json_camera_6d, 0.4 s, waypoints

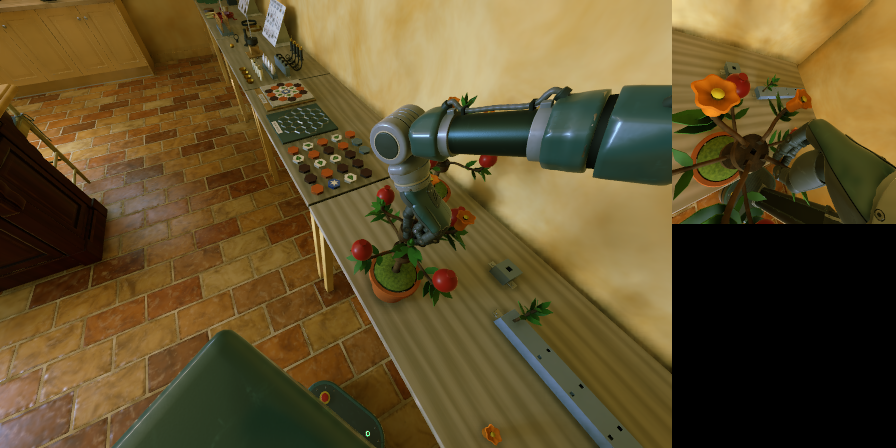R 162 26 511, -19 65 74, 89 43 -16, 3, tips 15 36 124, 25 54 126, 7 54 125, -10 43 56, -22 42 51. Base. Camera 1594, 0 -61 -79
{"arm": {"position": [0.162, 0.026, 0.511], "rotation": [0.417, -0.626, 0.659, 0.890, 0.429, -0.156], "gripper": 0.003, "thumb": [0.015, 0.036, 0.124], "index": [0.025, 0.054, 0.126], "middle": [0.007, 0.054, 0.125], "ring": [-0.010, 0.043, 0.056], "little": [-0.022, 0.042, 0.051]}, "base": [0.000, 0.000, 0.000]}

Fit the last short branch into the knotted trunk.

{"arm": {"position": [0.162, 0.028, 0.513], "rotation": [0.417, -0.626, 0.659, 0.890, 0.430, -0.155], "gripper": 0.000, "thumb": [0.018, 0.048, 0.121], "index": [0.023, 0.049, 0.124], "middle": [0.006, 0.048, 0.122], "ring": [-0.010, 0.043, 0.056], "little": [-0.022, 0.042, 0.051]}, "base": [0.000, 0.000, 0.000]}
